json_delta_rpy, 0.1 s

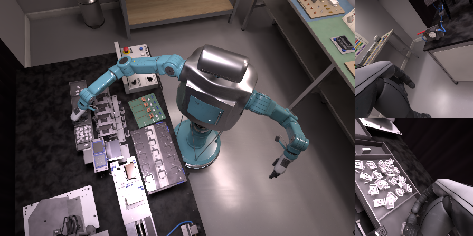R 472 -653 291, 0 -1 -100, 88 -48 0, 0, tips 18 36 107, 18 56 108, 6 44 68. L 265 465 424, 0 0 -100, -100 -1 0, 39, tips 15 -10 124, 15 -84 125, 6 -44 74. Base. Camera 798 84 1634, -42 -15 -89, -45 89 6

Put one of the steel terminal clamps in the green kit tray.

{"right": {"position": {"x": 0.0, "y": 0.0, "z": 2.0}}}
